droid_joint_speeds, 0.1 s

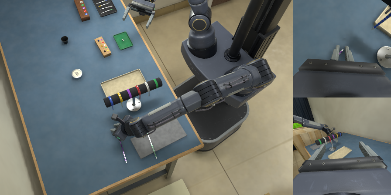R joints 46 4 -22 127 76 87 29, 352 -351 233, 84 54 -7, 54 -84 4, 110. L joints -11 74 -5 44 22 48 109, 709 -31 16, 24 -55 -80, -92 -40 0, 18. Torso joints 413. Camera 943 488 1402, -29 -36 -89, -80 60 2

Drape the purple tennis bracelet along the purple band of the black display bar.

[0.00, 0.00, 0.00, 0.00, 0.00, 0.00, 0.00, 0.00, 0.00, 0.00, 0.00, 0.00, 0.00, 0.00, 0.00, 0.95, 0.000]
